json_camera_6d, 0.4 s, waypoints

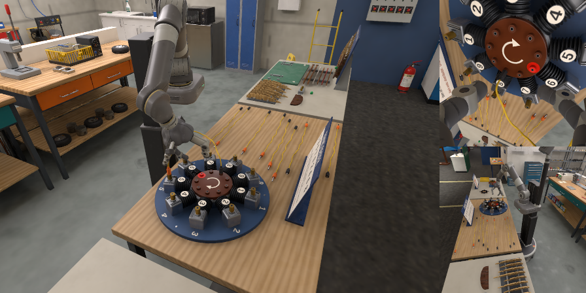R -95 34 992, 40 62 67, -90 11 43, 68, tips 0 -47 173, 30 123 159, 0 45 175, -30 124 157. Base. Camera 1644, 0 -83 -56
{"arm": {"position": [-0.095, 0.034, 0.992], "rotation": [-0.194, 0.773, -0.605, -0.896, 0.112, 0.430], "gripper": 0.068, "thumb": [0.000, -0.047, 0.173], "index": [0.030, 0.123, 0.159], "middle": [0.000, 0.045, 0.175], "ring": [-0.030, 0.124, 0.157]}, "base": [0.000, 0.000, 0.000]}

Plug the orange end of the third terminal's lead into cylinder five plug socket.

{"arm": {"position": [-0.005, -0.002, 0.966], "rotation": [-0.198, 0.716, -0.669, -0.844, 0.223, 0.487], "gripper": 0.068, "thumb": [0.000, -0.047, 0.173], "index": [0.030, 0.126, 0.156], "middle": [0.000, 0.045, 0.175], "ring": [-0.030, 0.124, 0.157]}, "base": [0.000, 0.000, 0.000]}
